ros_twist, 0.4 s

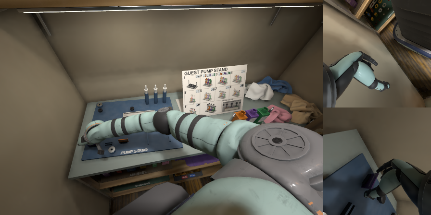R 526 98 861, 32 -14 -94, 40 92 0, 42, tips 13 2 104, 13 76 106, 5 37 62. L 24 327 611, -48 23 -85, -86 5 50, 39, tips 13 -4 104, 12 -75 105, 6 -36 62. Base. Head -31 46. Camera 76 -41 1482, 57 -36 -74, -52 -85 2

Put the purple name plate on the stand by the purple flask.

right_twist: {linear: {x: -0.003, y: 0.001, z: 0.001}, angular: {x: 0.00, y: 0.00, z: 0.00}}
right_gripper: {position: 0.036}
right_thumb: {thumb_x: 0.000, thumb_y: 0.012, thumb_z: 0.000}
right_index: {index_x: 0.000, index_y: -0.008, index_z: 0.000}
right_middle: {middle_x: 0.000, middle_y: 0.000, middle_z: 0.000}
left_twist: {linear: {x: 0.000, y: 0.000, z: 0.000}, angular: {x: 0.00, y: 0.00, z: 0.00}}
left_gripper: {position: 0.039}
left_thumb: {thumb_x: 0.000, thumb_y: 0.000, thumb_z: 0.000}
left_index: {index_x: 0.000, index_y: 0.000, index_z: 0.000}
left_middle: {middle_x: 0.000, middle_y: 0.000, middle_z: 0.000}
cmd_vel: {linear: {x: 0.000, y: 0.000}, angular: {z: 0.000}}
head: {pan: 0.00, tilt: 0.00}
